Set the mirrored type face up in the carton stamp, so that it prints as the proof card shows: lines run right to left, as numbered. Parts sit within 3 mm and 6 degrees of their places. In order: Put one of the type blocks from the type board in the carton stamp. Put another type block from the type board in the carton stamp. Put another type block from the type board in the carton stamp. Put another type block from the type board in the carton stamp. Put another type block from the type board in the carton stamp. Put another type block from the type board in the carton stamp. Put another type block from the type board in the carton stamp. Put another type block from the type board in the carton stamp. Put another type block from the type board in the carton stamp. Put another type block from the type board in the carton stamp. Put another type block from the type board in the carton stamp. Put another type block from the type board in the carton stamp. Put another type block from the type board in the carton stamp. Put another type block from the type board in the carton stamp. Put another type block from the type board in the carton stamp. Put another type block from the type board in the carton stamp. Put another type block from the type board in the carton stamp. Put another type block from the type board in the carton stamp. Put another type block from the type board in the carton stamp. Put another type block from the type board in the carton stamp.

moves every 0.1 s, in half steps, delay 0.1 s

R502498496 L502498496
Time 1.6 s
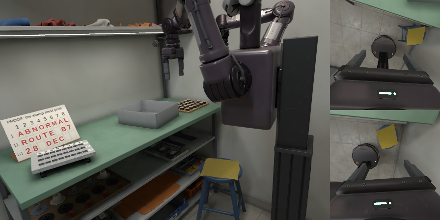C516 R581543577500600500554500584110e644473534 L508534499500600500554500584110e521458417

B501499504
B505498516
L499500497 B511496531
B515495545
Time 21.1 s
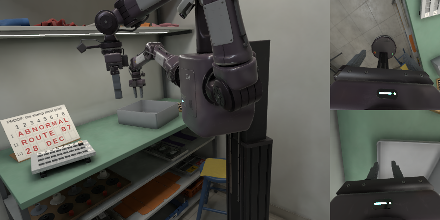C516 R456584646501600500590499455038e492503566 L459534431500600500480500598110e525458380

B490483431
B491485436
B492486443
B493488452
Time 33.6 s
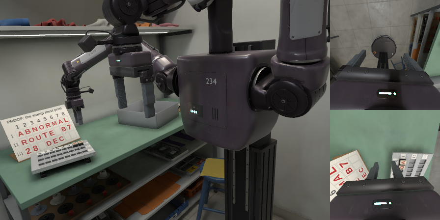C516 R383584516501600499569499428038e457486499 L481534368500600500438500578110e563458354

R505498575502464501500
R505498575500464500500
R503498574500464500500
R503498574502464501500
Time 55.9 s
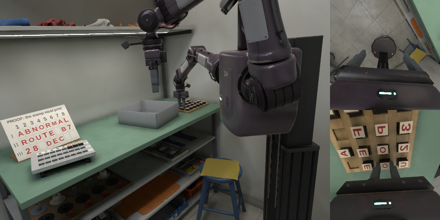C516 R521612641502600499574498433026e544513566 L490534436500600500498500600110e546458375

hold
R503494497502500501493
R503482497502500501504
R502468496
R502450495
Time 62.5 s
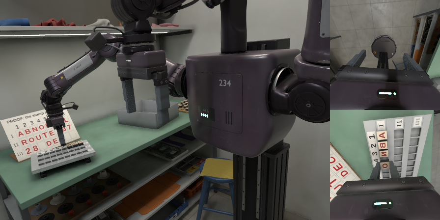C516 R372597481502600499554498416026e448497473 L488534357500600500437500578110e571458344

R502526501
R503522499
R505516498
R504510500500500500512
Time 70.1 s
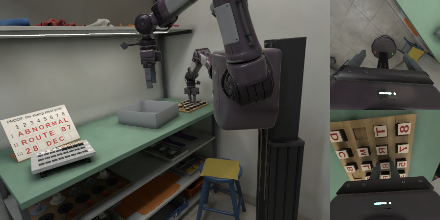C516 R543612665502600499574498433026e553517583 L485534457500600500506500600110e536458391

R504494495
R504482495502502501493
R502466495502502501504
R499444493500500500500
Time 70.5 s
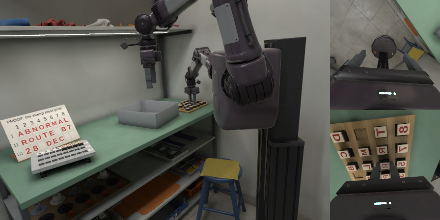C516 R543608665502600500573499432026e553514583 L485534457500600500506500600110e536458391

R497426492498502499500
R490418489500506500500
R482422485500510500500
R471430478500516500500
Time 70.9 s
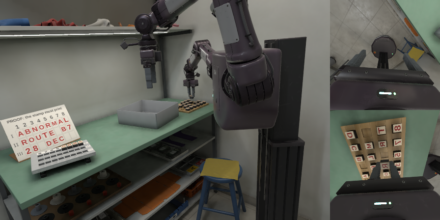C516 R540592663502600500570499429026e553503579 L485534457500600500506500600110e536458391

R457440469500522500500
R444456463500528500500
R435474459498532499500
R432488456498532499500
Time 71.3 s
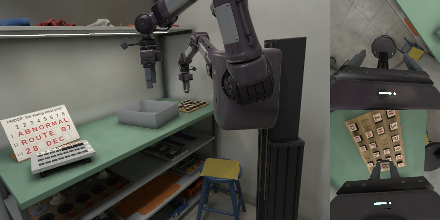C516 R528582656502600499554498416026e548494574 L485534457500600500506500600110e536458391

R432494456500532500500
R438496458502532501500
R444498463500530500500
R460498473499520502500
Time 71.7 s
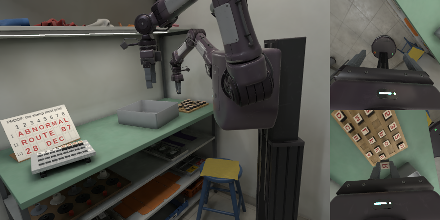C516 R512582646502600499530498405026e543490570 L485534457500600500506500600110e536458391

R478498481499512502500
R489496491
R497496497500502500500
hold
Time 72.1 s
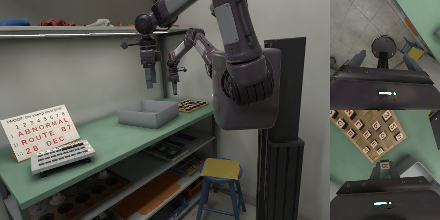C516 R510582645502600498526498404026e542490570 L485534457500600500506500600110e536458391

R503498497
hold
B502501506
B505504516
B508507528
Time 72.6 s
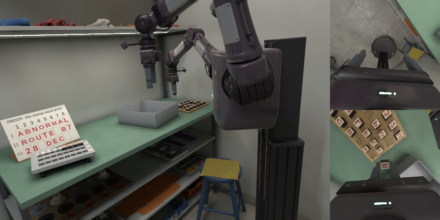C516 R506582643501600498528498404026e539489568 L484534455500600500504500600110e537458390

B510510539
B513513549
B515516557
B517517563
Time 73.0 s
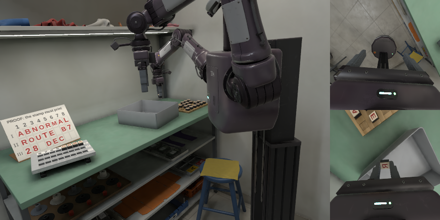C516 R472582624502600499542498409026e517489556 L479534435500600500489500599110e541458379

B518518569
B519519573
B520520576
B520520576
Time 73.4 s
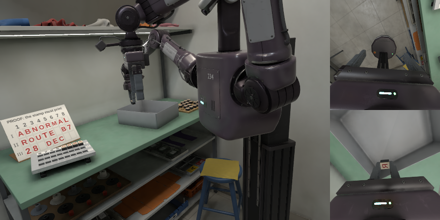C516 R428582588502600499561498421026e487489531 L477534405500600500467500594110e550458364

B519520574
B519519571
B517517566
B515515559
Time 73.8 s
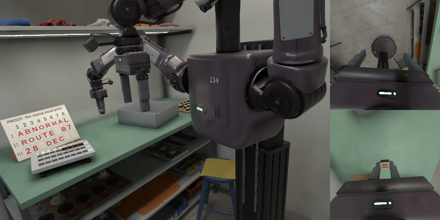C516 R393582543502600500577498437026e463489501 L481534375500600500447500585110e562458351

B513513551
B512511541
B509508531
B505505520
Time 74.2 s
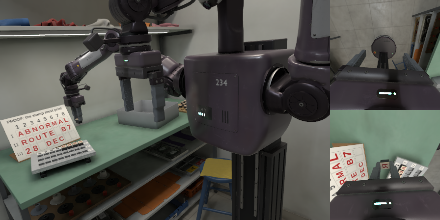C516 R377582510502600500585498448026e453490480 L488534357500600500436500577110e570458345

B502502509
hold
hold
hold
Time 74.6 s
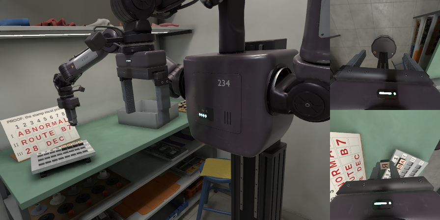C516 R376582510502600500586498449026e452490478 L488534357500600500435500576110e571458345

hold
hold
hold
hold
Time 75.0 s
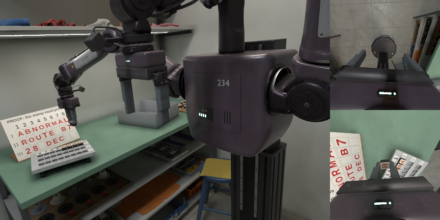C516 R376582509502600500586498449026e452489477 L488534356500600500435500576110e571458345

hold
R500498487500506500500
R494498469500512500500
R490496449500520500500
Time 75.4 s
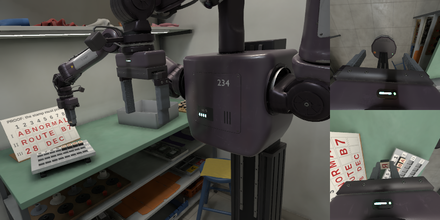C516 R375582506502600500583498445026e451489476 L488534356500600500435500576110e571458345

R485498436500528500500
R482504428500530500500
R481510425500532500500
R482520428499530502500
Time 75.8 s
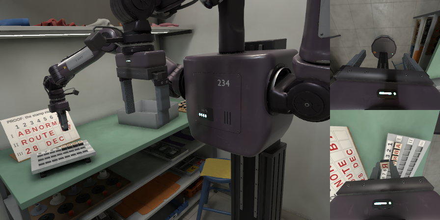C516 R371583490503600500569498427026e449490472 L488534356500600500435500576110e571458345

R483530435499528502500
R489540451500522500500
R493546466500514500500
R498536481499508502500
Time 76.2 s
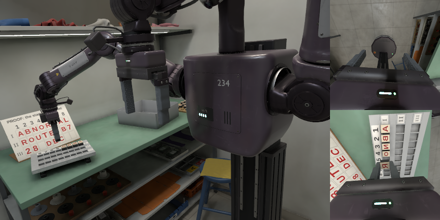C516 R368593479503600499555498417026e445495469 L488534356500600500435500576110e571458345

R501522494
R505510498
hold
hold
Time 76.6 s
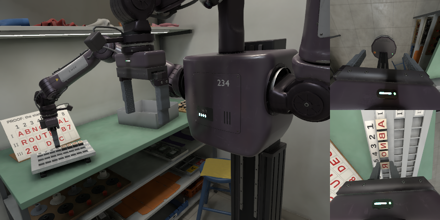C516 R367596478502600499554498416026e444496469 L488534356500600500435500576110e571458345

hold
R502510501
R502524501
R504528502
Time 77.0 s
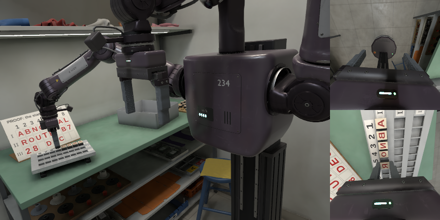C516 R367599478502600499554498416026e443498469 L488534356500600500435500576110e571458345

R504522502
R504516500
R504512500500500500512
hold
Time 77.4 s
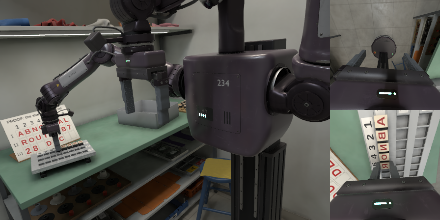C516 R367604478502600499554498416026e442501469 L488534356500600500435500576110e571458345

hold
R503500499
hold
hold
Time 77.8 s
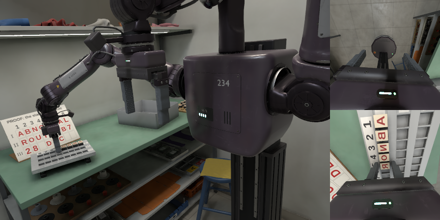C516 R367604478502600499554498416038e442501469 L488534356500600500435500576110e571458345

hold
R504492500
R504488500
R503486499
R502482501
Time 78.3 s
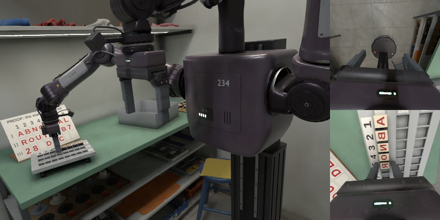C516 R367603478502600499554498416038e442500469 L488534356500600500435500576110e571458345

R504476502
R504474502
R504470502
R505466504
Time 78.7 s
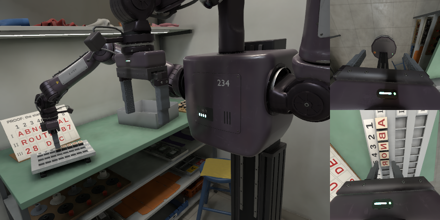C516 R367598478502600499554498416038e444497469 L488534356500600500435500576110e571458345

R506466507
R505466509
R504470515
R505472518
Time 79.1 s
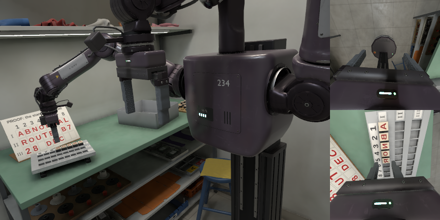C516 R368591480502600499554498416038e446494470 L488534356500600500435500576110e571458345

R507474523
R506476525
R506482529
R506484529500498500500
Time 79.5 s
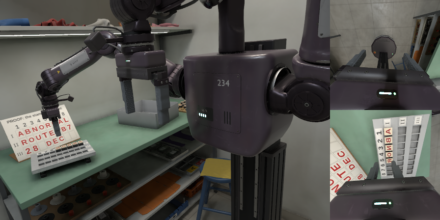C516 R368586486502600499554498416038e447492471 L488534356500600500435500576110e571458345

R507488532500484500500
R507492532500470500500
R509494533500464500500
R509494533500462500500
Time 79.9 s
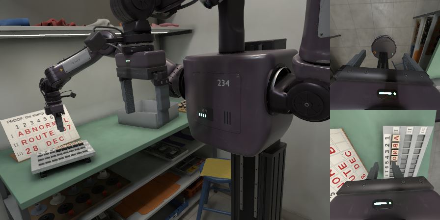C516 R369584493502600499567498426038e448492472 L488534356500600500435500576110e571458345

R507496534502464501500
R507498534502464501500
R507498532500462500500
R507498532499462502500
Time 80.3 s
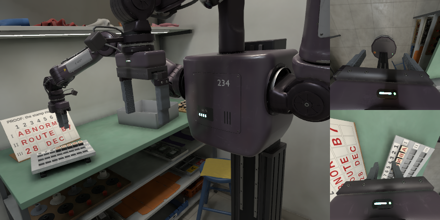C516 R370584500502600500585498448038e448493474 L488534356500600500435500576110e571458345

R507498532499464502500
R507496532500464500500
R508496530500462500500
R507498527500462500500
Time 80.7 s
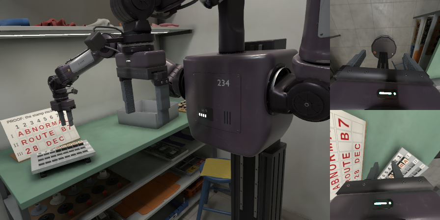C516 R371584508502600500597498475038e448494476 L488534356500600500435500576110e571458345

R507498523500464500500
R504498520500464500500
R504498515500464500500
R505498513500464500500
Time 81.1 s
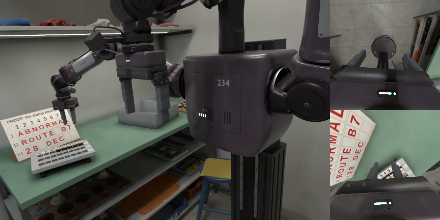C516 R371584513502600501600498504038e447496477 L488534356500600500435500576110e571458345

R505496509500464500500
R506496505500466500500
R504498502500478500500
hold
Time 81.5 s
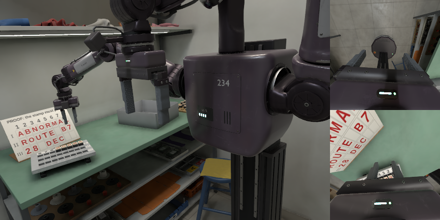C516 R371584515502600501596498529038e447497477 L488534356500600500435500576110e571458345

hold
hold
hold
B500498495
B500495487
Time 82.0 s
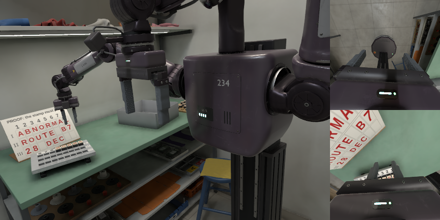C516 R372584516502600501595498530038e447497478 L488534356500600500435500576110e571458345

R504498502 B499492478
R503500503499500502500 B499489469
B498486460
B498483452
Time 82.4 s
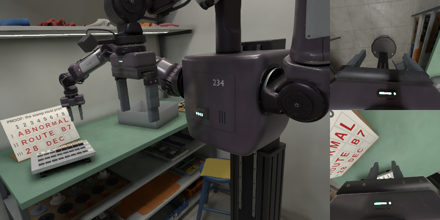C516 R377584533502600501597498523038e450497492 L481534365500600500441500581110e561458348

B498480445
B497478439
B497476434
B497475429
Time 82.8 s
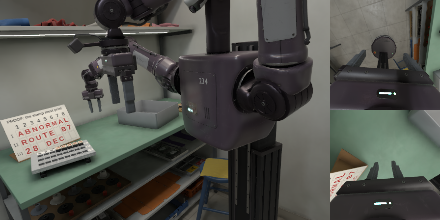C516 R395584571502600501600498505038e461496519 L468534388500600500457500590110e543458357

B496474425
B495473423
B496472422
B496472421
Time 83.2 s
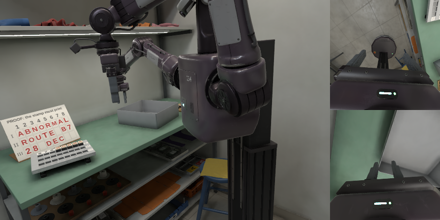C516 R430584615502600500598498482038e482496550 L458534420500600500479500598110e523458373

B496473422
B496473423
B497474426
B497475431
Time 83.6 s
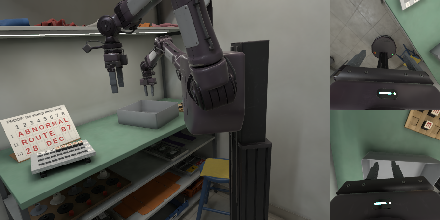C516 R475584651502600500591498458038e509496575 L455534455500600500503500600110e507458394

B497477436
B497479441
B497482448
B498485456
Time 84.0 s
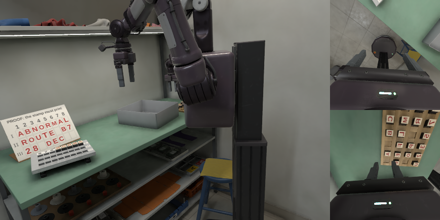C516 R517584672502600499581498441038e534496589 L459534484500600500523500597110e498458412

B499487464
B499490472
B499493481
B500497490
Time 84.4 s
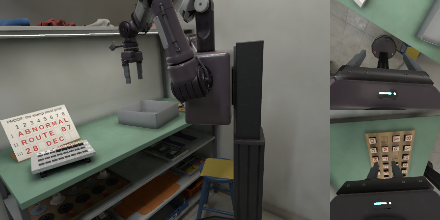C516 R541584679502600499575498433038e547496595 L463534498500600500533500595110e495458421

hold
hold
hold
hold
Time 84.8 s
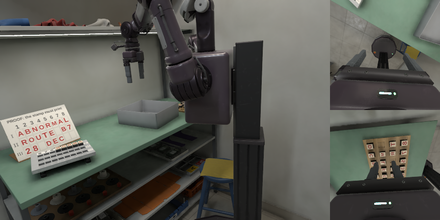C516 R543583679502600500574498433038e548496595 L463534499500600500534500594110e495458421

hold
hold
hold
hold
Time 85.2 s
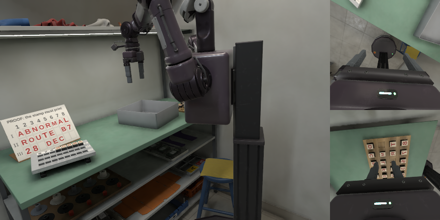C516 R543584680502600499574498433038e548496595 L464534499500600500534500594110e495458422

R496520498
R492548503500498500500
R494576504
R497590503
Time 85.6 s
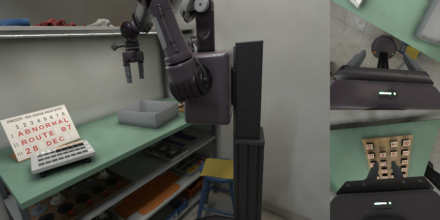C516 R541591680502600499574498433038e547503598 L464534499500600500534500594110e495458422

R501584498500500500500
R502566496
R502544496
R502524496
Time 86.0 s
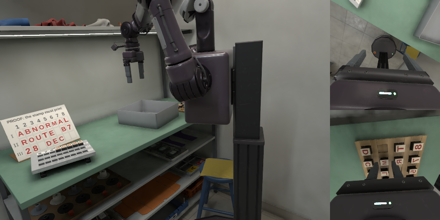C516 R541609681502600499574497433038e546513601 L464534499500600500534500594110e495458422

R500510496
hold
hold
R502496496500500500482
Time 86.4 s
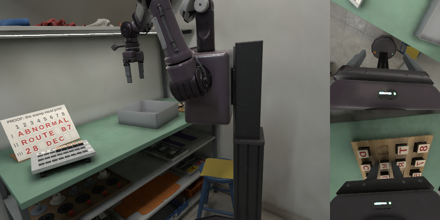C516 R541612681502600499574498433038e546514601 L464534499500600500534500594110e495458422

hold
hold
hold
hold
hold
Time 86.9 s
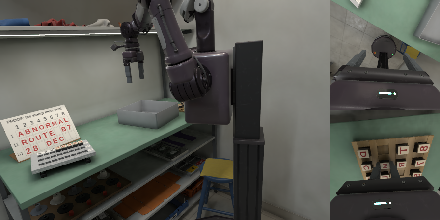C516 R541612681502600499574498433026e546514601 L464534499500600500534500594110e495458422

R502494495
R502486495500500500493
R502476495500500500504
R500460496
R498444495
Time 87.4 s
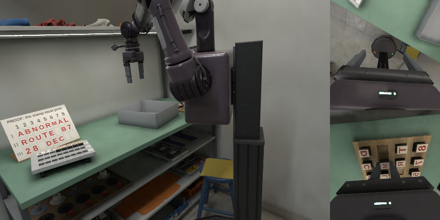C516 R542608681502600499574498433026e546511600 L464534499500600500534500594110e495458422

R497436492
R492434490
R486436487
R480438482
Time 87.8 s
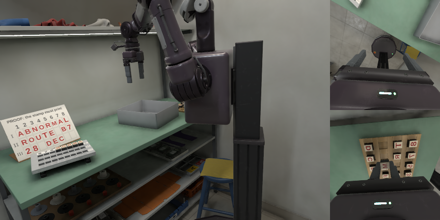C516 R540595680502600499574498433026e546501597 L464534499500600500534500594110e495458422

R470446475
R463454470500502500500
R457466465500514500500
R451476462500526500500
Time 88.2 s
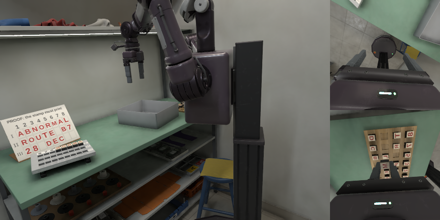C516 R532584674502600499573498431026e542492591 L464534499500600500534500594110e495458422

R448488461500530500500
R446494460500532500500
R446498460500532500500
R449498461500532500500
